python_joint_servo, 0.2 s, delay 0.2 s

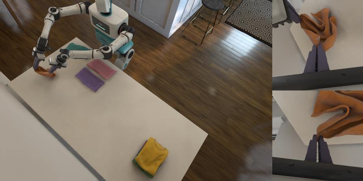R joints 98 24 -105 62 -109 59 -117, 747 -221 901, 60 -10 -79, 26 96 7, 6. L joints 96 8 -95 58 -89 49 -71, 694 -61 938, 48 -44 -76, -67 37 -64, 3. Torso joints 281. Base. Camera 944 901 2128, -42 -23 -88, -61 79 9
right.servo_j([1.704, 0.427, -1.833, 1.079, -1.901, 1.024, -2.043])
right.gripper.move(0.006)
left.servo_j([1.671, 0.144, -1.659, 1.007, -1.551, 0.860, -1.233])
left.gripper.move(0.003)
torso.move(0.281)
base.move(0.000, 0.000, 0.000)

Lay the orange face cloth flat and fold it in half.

right.servo_j([1.794, 0.557, -1.812, 1.300, -1.898, 1.073, -2.022])
right.gripper.move(0.005)
left.servo_j([1.720, 0.185, -1.611, 1.042, -1.475, 0.959, -1.196])
left.gripper.move(0.000)
